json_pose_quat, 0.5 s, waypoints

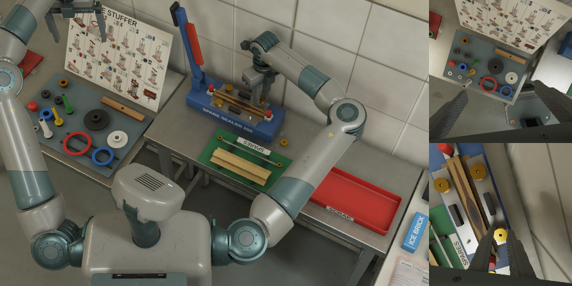R 657 -315 910, 0 0 -100, 54 -84 0, 24. L 681 230 1192, 0 0 -100, 0 -100 0, 128. Base. Camera -488 -181 2447, 53 1 -85, 0 -100 -2
{"right": {"position": [0.657, -0.315, 0.910], "rotation": [0.001, -0.960, -0.281, 0.001], "gripper": 0.024}, "left": {"position": [0.681, 0.230, 1.192], "rotation": [0.001, -1.000, -0.001, 0.001], "gripper": 0.128}, "base": [0.000, 0.000, 0.000]}

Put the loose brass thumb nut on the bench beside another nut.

{"right": {"position": [0.646, -0.333, 0.944], "rotation": [0.000, -0.989, -0.145, 0.000], "gripper": 0.016}}
